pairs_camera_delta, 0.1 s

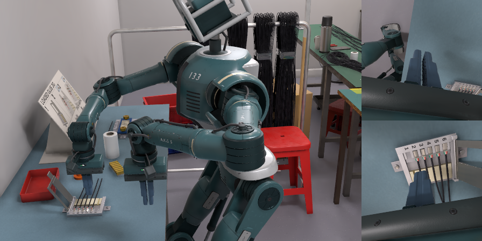R -296 226 1411, 4 92 39, -100 4 1, 0. L -89 217 1200, 5 92 39, -100 5 1, 5. Base. Camera 1598, -4 -92 -39

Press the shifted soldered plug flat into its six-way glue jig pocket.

R: position x=-5 y=+31 z=-6 rotation rx=-0.1 ry=-0.1 rz=+0.2 | L: position x=+0 y=+0 z=+0 grip=+3 | base forward=+0 left=+0 turn_left=+0.0
